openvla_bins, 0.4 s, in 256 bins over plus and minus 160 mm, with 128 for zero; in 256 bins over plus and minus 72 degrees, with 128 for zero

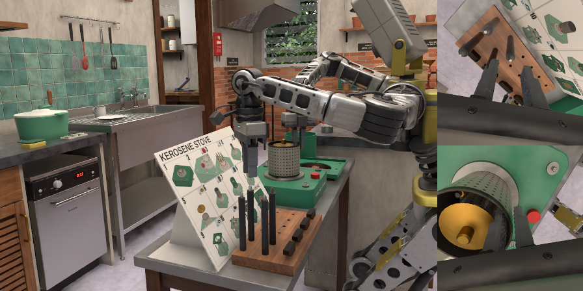R 281 3 1326, 4 98 20, 99 -7 13, 13. L 75 59 900, 4 98 20, -21 -18 96, 32. Base. Camera 1207, -4 -98 -20

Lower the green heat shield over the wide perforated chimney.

128 111 126 128 128 128 43 128 128 128 128 128 128 74 128 128 128
